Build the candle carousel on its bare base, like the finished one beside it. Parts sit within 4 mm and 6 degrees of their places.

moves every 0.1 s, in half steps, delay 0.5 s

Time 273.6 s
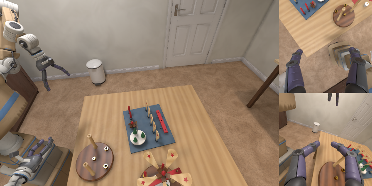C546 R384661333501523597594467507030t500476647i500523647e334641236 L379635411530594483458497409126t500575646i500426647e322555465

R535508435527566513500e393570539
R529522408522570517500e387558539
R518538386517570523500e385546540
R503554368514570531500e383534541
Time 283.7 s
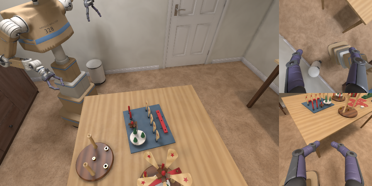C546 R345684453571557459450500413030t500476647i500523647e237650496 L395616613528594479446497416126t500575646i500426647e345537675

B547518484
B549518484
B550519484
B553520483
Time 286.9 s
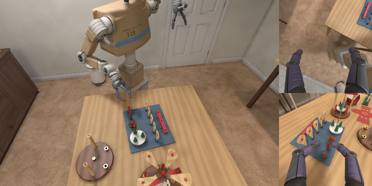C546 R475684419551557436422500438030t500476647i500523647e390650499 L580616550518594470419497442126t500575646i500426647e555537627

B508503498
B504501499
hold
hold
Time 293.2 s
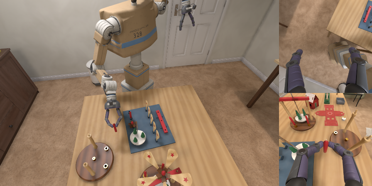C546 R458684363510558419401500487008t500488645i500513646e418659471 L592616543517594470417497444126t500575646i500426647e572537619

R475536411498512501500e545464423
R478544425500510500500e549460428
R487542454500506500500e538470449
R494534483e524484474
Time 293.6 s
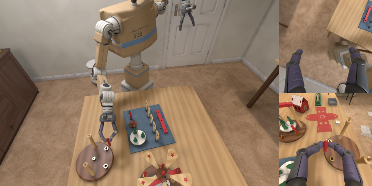C546 R451686341500559419400500500008t500488645i500513646e425657454 L592616543517594470417497444126t500575646i500426647e572537619

R497518499e514494491
Re507496495
hold
hold
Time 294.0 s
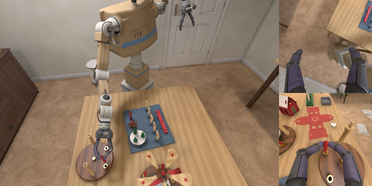C546 R446694322493559419400500508008t500488645i500513646e434649437 L592616543517594470417497444126t500575646i500426647e572537619

hold
hold
R500496504
R500496506
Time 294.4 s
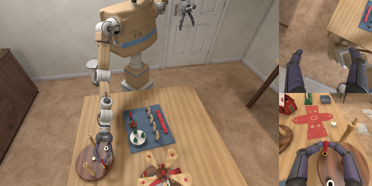C546 R445698321493559419400500509008t500488645i500513646e437647433 L592616543517594470417497444126t500575646i500426647e571537619

hold
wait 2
R501498502
R501502502
R499506503
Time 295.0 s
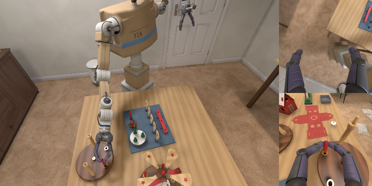C546 R445699322493559419400500509008t500488645i500513646e437647434 L592616543517594470417497444126t500575646i500426647e572537619

R499508503
R499508503
R499508503
R501508502498502501500
R501508504
R501508504
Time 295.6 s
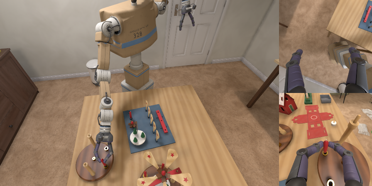C546 R445700322493559419400500509008t500488645i500513646e437647434 L592616543517594470417497444126t500575646i500426647e572537619

R499506503
R499504503
R499502503
R499502503
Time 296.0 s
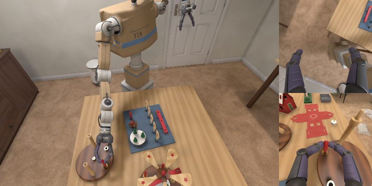C546 R445702321492558419400499509008t500488645i500513646e439647433 L592616543517594470417497444126t500575646i500426647e572537619

R499506503
R499508503
R500510504
R501510504
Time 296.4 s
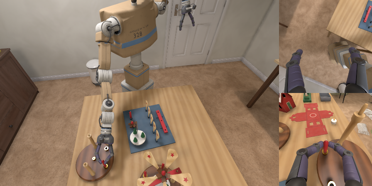C546 R445704322492558419400499509008t500488645i500513646e440646432 L592616543517594470417497444126t500575646i500426647e572537619

R501512504
R499512503
hold
R499502503
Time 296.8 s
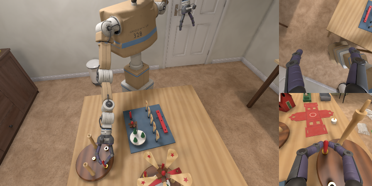C546 R445706321492558419400499510008t500488645i500513646e441645431 L592616543517594470417497444126t500575646i500426647e572537619

hold
hold
Rt500509496i500487495
Rt500502499i500497499
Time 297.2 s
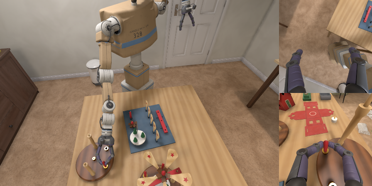C546 R446708322492558419400499509008t500488645i500513646e443644430 L592616543517594470417497444126t500575646i500426647e572537619

Rt500498500i500501500
Rt500497500i500503500
Rt500493500i500506500
Rt500489500i500511500
Ri500508500
Rt500495501
Ri500501501
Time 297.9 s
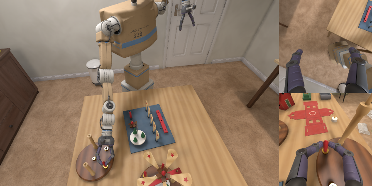C546 R446709321492558419400499509012t500486645i500515646e443644429 L592616543517594470417497444126t500575646i500426647e572537619

hold
hold
hold
R500486517t500501500i500499500
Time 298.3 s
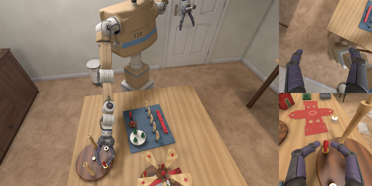C546 R446709321492558419400499509031t500476645i500524646e443644429 L592616543517594470417497444126t500575646i500426647e572537619

R503476535500498500500
R509472563500496500500
R514470587500492500500e438552590
R515472601498488501500e434542596
R518478609498484501500e438532596
R519482611499484498500e446522594
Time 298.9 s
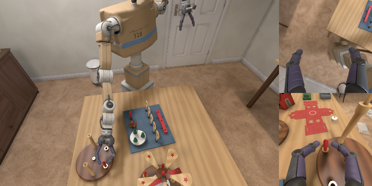C546 R446708324492558419400499509032t500476646i500524647e442646431 L592616543517594470417497444126t500575646i500426647e572537619

R521486610499484498500e453512589
R521488612500484500500e455504590
R523488609498482501500e460498586
R522490607497482499500e463492583
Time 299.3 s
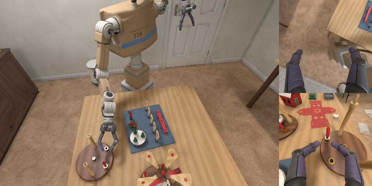C546 R449702342497558419400499503031t500476646i500523647e429656450 L592616543517594470417497444126t500575646i500426647e571537619

R523492609499484498500e468488583
R524494608500484500500
R526494608500484500500
R526496608499484498500
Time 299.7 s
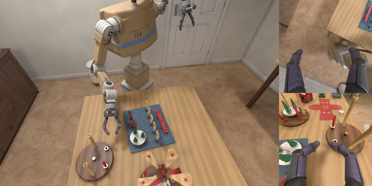C546 R454700365507558419400499491031t500476646i500523647e419660470 L592616543517594470417497444126t500575646i500426647e572537619

R528500607499482498500
R534506600500482500500
R539514590500484500500
R541526561499484498500
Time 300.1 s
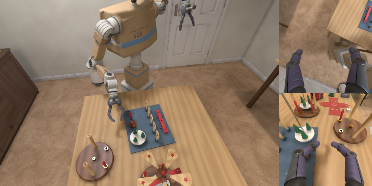C546 R459698388517558420402499479031t500476646i500523647e412657488 L592616543517594470417497444126t500575646i500426647e572537619

R540536525499486498500
R532536494500488500500
R520526479500492500500
R508514482
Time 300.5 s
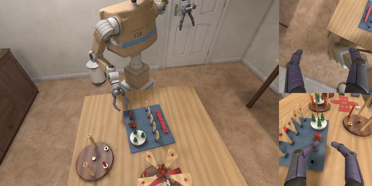C546 R466699410527558423406500467031t500476646i500523647e410652505 L592616543517594470417497444126t500575646i500426647e572537619

hold
hold
hold
hold
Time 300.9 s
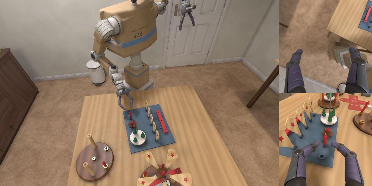C546 R474706415534557425409500459031t500476646i500523647e412652508 L592616543517594470417497444126t500575646i500426647e572537619

hold
R497500499
hold
hold
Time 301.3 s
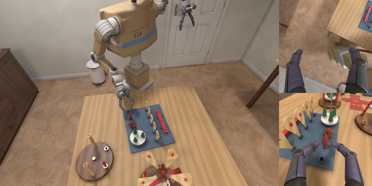C546 R475707413535557426409500458031t500476646i500523647e413653505 L592616543517594470417497444126t500575646i500426647e572537619

hold
R505506490
R507512480
R508514477
R505512481t500506500i500494500
R505508485
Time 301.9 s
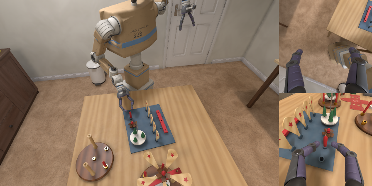C546 R475707413535557426409500458031t500476646i500523647e413653505 L592616543517594470417497444126t500575646i500426647e572537619

R503506490t500506500i500494500
Rt500506500i500494500
Rt500506500i500494500
Rt500506500i500494500
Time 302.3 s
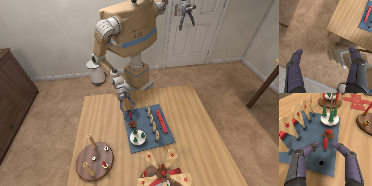C546 R477710409535557426409500458030t500476646i500523647e414655502 L592616543517594470417497444126t500575646i500426647e572537619

Ri500497500
Rt500506497i500491496
Rt500511494i500482491
Rt500515492i500476487
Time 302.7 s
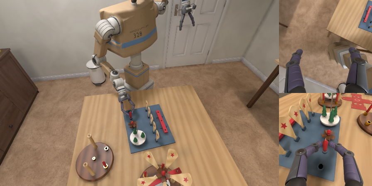C546 R477711407535557426409500458014t500485646i500516647e416657500 L592616543517594470417497444126t500575646i500426647e572537619

Ri500478489
hold
hold
R498482501e490496495
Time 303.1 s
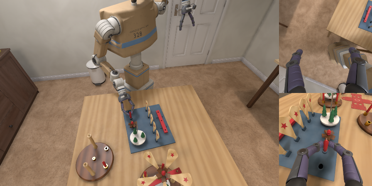C546 R477711407535557426409500458009t500488646i500514647e416657500 L592616543517594470417497444126t500575646i500426647e572537619

R497464499e488494496
R491452486500502500500
R483446472500506500500
R469450448500514500500
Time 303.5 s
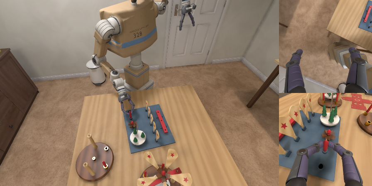C546 R477711407535557426409500458008t500488646i500513646e416657500 L592616543517594470417497444126t500575646i500426647e572537619

R457460427500520500500
R451466412500522500500
R449472410501524502500
R449478410501524502500
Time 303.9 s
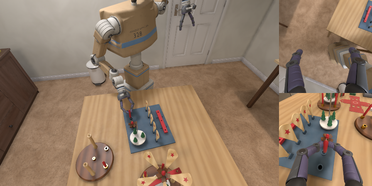C546 R476704405534557425409500459008t500488646i500513646e414656499 L592616543517594470417497444126t500575646i500426647e572537619

R447480411500524500500e512508436
R446482409500524500500e513506433
R446486409501526502500e521504432
R446490409501526502500e525502431
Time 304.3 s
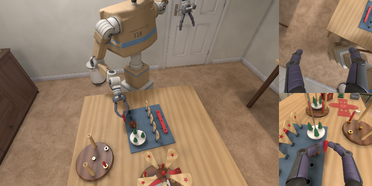C546 R467696389523558422404500472008t500488646i500513646e414657491 L592616543517594470417497444126t500575646i500426647e572537619

R446496409500524500500e527498430
R452508420500520500500e525496437
R460516434500516500500
R473524459499510503500
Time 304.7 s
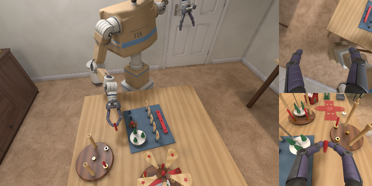C546 R456693370508558419401500489008t500488646i500513646e416659478 L592616543517594470417497444126t500575646i500426647e572537619

R488528485
R497518499
R499504503500500500500
hold
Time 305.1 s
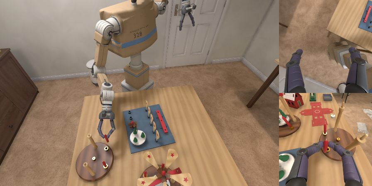C546 R445694351495559419400499506008t500488646i500512646e422659463 L592616543517594470417497444126t500575646i500426647e572537619

R501498502
hold
R499502503
R499506503
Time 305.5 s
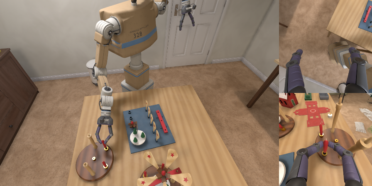C546 R442698347492558419400498509008t500488646i500512646e425659459 L592616543517594470417497444126t500575646i500426647e572537619

R499510503
R499508503
R499508503499500498500
R499508503
R501508502
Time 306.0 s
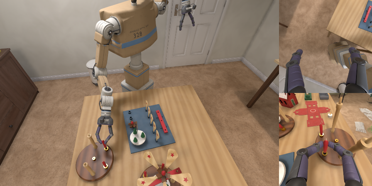C546 R442699347492558419400498509008t500488646i500512646e425659459 L592616543517594470417497444126t500575646i500426647e572537619

R501508502
R498506501
R498504501
R498504501
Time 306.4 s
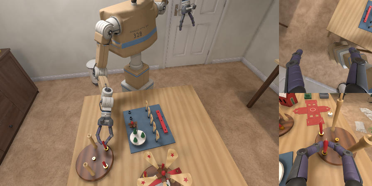C546 R442701348492558419400499509008t500488646i500512646e425659459 L592616543517594470417497444126t500575646i500426647e572537619

R499504503
R499506503
R499510503
R499510503
